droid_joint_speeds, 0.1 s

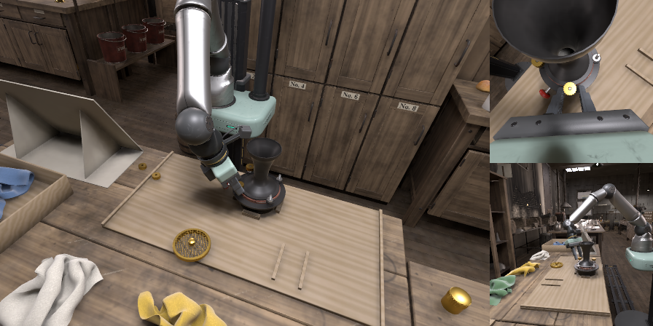R joints -14 40 9 93 22 60 54, 491 274 94, -32 32 -89, 71 70 0, 29. Torso joints 539. Camera 1011 461 610, -74 -24 -62, -36 93 6

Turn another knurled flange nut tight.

[-0.19, -0.13, 0.06, 0.25, 0.07, -0.21, 0.15, 0.74, 0.000]
